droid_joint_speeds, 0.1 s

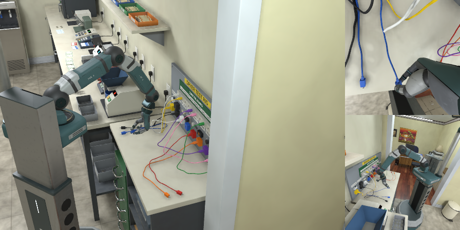R joints 21 62 86 58 55, 471 -116 892, -44 70 -56, -10 -66 -74, 2, tips 16 35 124, 16 59 125, 7 45 63. Torso joints 769. Base. Camera -946 -1194 2007, 75 44 -50, 50 -86 0

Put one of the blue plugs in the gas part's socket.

[0.07, -0.17, 0.21, -0.42, -0.97, 1.00, 0.000, 0.025, -0.014, 0.005, -0.025, -0.015, 0.000, 0.000, 0.000, 0.000, 0.000, 0.000, 0.00]
